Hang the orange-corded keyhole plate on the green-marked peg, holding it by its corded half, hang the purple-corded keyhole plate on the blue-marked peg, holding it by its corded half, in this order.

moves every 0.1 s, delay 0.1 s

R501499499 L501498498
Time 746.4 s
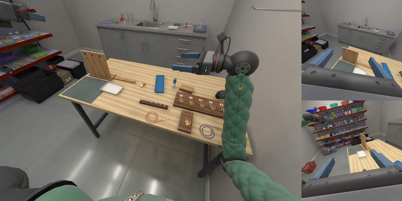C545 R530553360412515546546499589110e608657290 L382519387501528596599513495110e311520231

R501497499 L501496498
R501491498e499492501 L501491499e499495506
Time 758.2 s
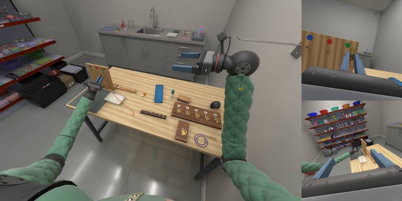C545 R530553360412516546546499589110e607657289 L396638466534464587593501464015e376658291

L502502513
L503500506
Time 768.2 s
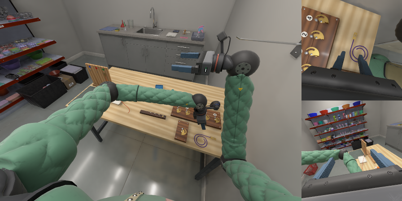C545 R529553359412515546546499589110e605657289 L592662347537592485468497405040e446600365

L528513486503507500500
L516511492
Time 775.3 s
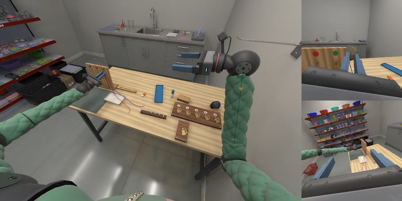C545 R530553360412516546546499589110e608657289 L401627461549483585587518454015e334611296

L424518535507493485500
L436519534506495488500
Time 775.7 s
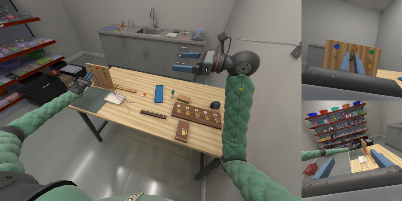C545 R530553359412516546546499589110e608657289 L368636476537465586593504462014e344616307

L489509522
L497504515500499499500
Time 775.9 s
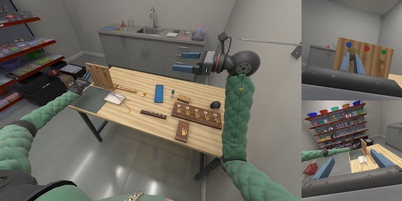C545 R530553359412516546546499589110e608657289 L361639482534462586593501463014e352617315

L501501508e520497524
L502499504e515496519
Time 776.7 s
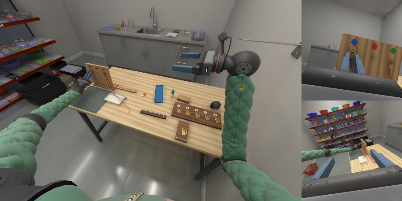C545 R530553359412516546546499589110e608657289 L360642488533461586593500464014e357616323

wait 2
L502497500
L504497501
L504497501
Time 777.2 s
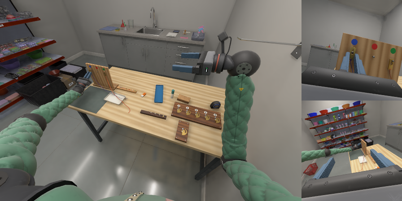C545 R530553359412516546546499589110e608657289 L361641488533461586593500464014e357615323

L502498501
L502498500
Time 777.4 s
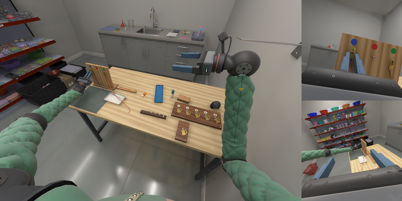C545 R530553359412516546546499589110e608657289 L361641489533461586593500464014e358615323

L502498500
L502497500
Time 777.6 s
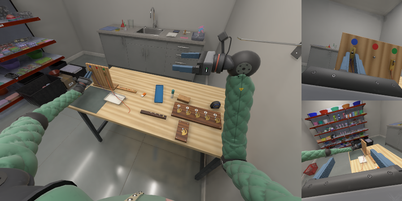C545 R530553359412516546546499589110e608657289 L361641489533461586593500464014e359615324

L502497500
L502497501
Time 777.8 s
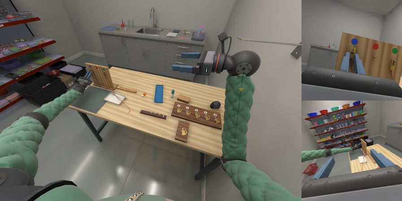C545 R530553359412516546546499589110e608657289 L362642490533461586593500464014e359615325

L503497502
L502497502
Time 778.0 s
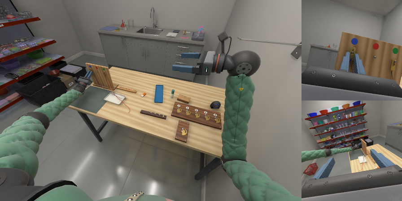C545 R530553359412516546546499589110e608657289 L362642490533461586593500464014e360615325

L502498501
hold
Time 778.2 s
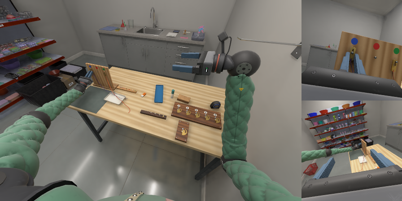C545 R530553359412516546546499589110e608657289 L362641491533461586593500464014e361615326

hold
L501499497
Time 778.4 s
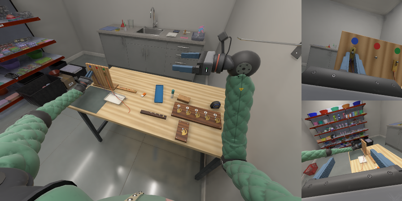C545 R530553359412516546546499589110e608657289 L362642492533461586593500464014e361615327

L501501498
L501502498
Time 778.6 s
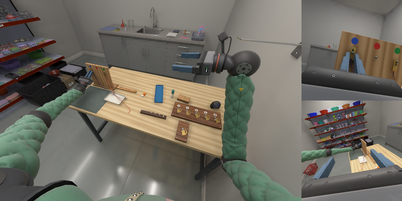C545 R530553359412516546546499589110e608657289 L362642492533461586593500464014e361615327

L501502498
L501502498
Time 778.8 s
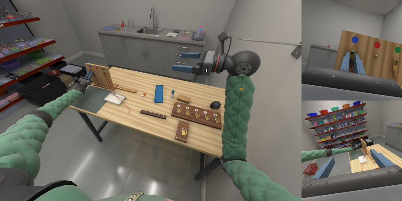C545 R530553359412516546546499589110e608657289 L362643492533461586593500464014e362616328

L501501498
hold
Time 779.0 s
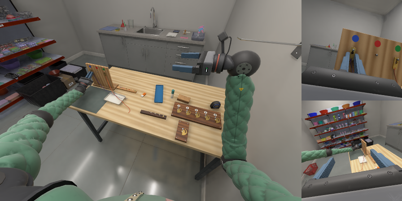C545 R530553359412516546546499589110e608657289 L362644492533461586593500464014e363616328

L501499497
hold
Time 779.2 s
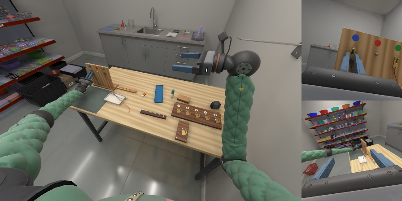C545 R530553359412516546546499589110e608657289 L362644492533461586593500464014e363616328

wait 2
L501499497500500500525
hold
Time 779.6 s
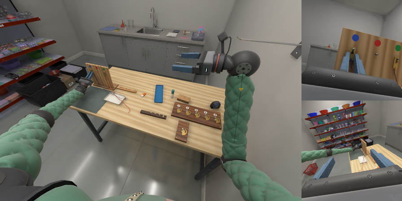C545 R530553359412516546546499589110e607657289 L362644492533461586593500464014e364616329

hold
hold
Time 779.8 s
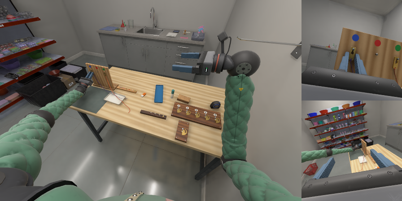C545 R530553359412516546546499589110e607657289 L362645492533461586593500464029e364616329

hold
hold
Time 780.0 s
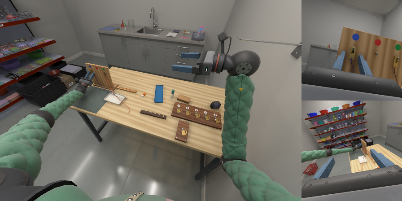C545 R530553359412516546546499589110e608657289 L362645492533461586593500464039e364616328

L500496494500500500515
L498496488
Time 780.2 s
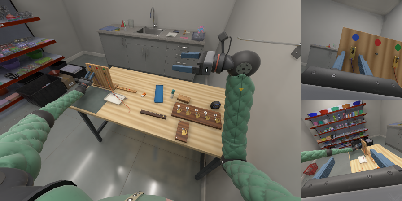C545 R530553359412516546546499589110e608657289 L362645491533461586593500464050e364616328

L494495480499500500500
L491493471
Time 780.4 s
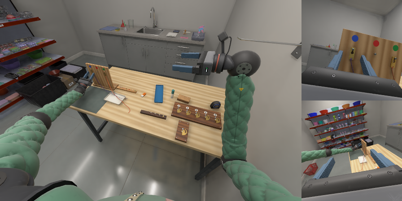C545 R530553359412515546546499589110e607657289 L361644489533461586593500464054e361616326

L488489465495500502500
L488486463489500505500
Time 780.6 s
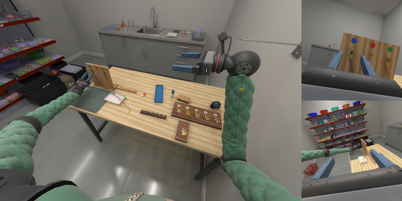C545 R530553359412516546546499589110e608657289 L359643482533463587593499464054e354616319

L488483465485500506500
L492486470483500506500
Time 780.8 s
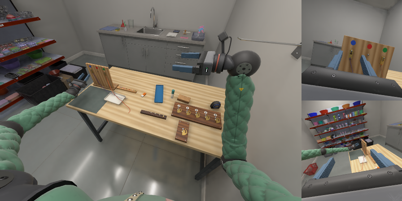C545 R530553359412516546546499589110e608657289 L356640475534473590594500465054e343611308

L494488476482501507500
L495490480482501507500
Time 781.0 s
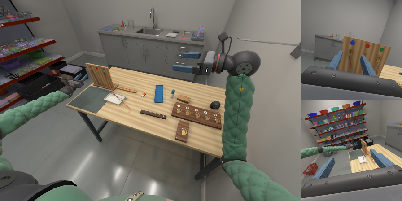C545 R530553359412515546546499589110e608657289 L354638470535486593594500465054e333603301

L496490484484500506500
L497493487486500505500
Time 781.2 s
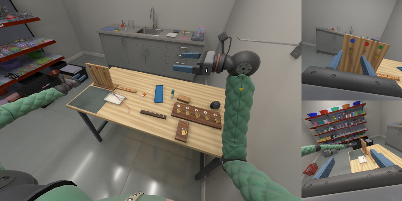C545 R530553360412515546546499589110e608657289 L353636466536500593593500464054e327593296

L498495491490501504500
L499496495494501502500
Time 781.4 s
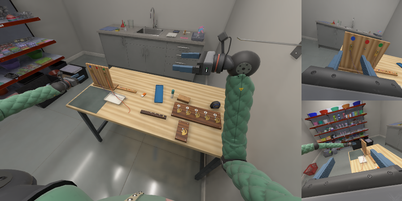C545 R530553360412515546546499589110e608657289 L352635464535510593594500465054e323586294

L501497497497500501500
hold
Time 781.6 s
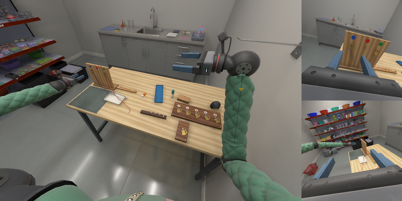C545 R530553360412516546546499589110e608657289 L352635464536514592593499464054e322582294

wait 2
L501498497
hold
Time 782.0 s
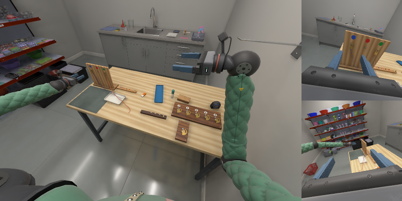C545 R530553359412516546546499589110e608657289 L352635463535515592593500464054e322581294

hold
hold
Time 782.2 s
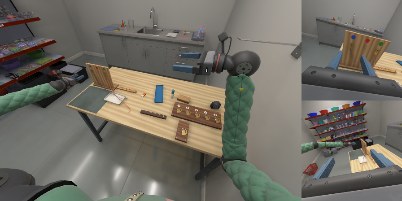C545 R530553359412516546546499589110e608657289 L352635463535514592593500464054e322581293

hold
hold
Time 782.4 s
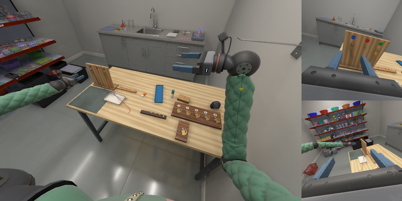C545 R530553359412516546546499589110e608657289 L352635463535514592593500464054e322581293

hold
hold
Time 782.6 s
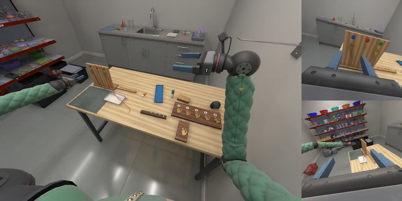C545 R530553359412516546546499589110e608657289 L352635463535514592593500464054e322581293

hold
hold
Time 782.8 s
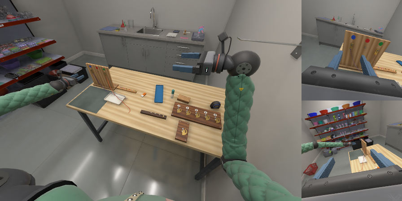C545 R530553359412516546546499589110e608657289 L352635463535514592593500464054e322581293

done
